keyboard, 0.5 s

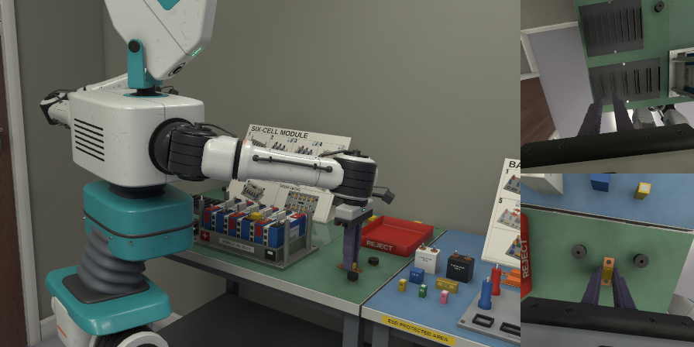R 250 563 1320, 0 100 0, -58 0 -81, 21. L -333 371 1706, 0 100 0, 82 0 -57, 22. Base. Camera 1399, 1 24 97, 100 -3 0

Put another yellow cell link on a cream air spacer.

R> a35 r54 w13 x21
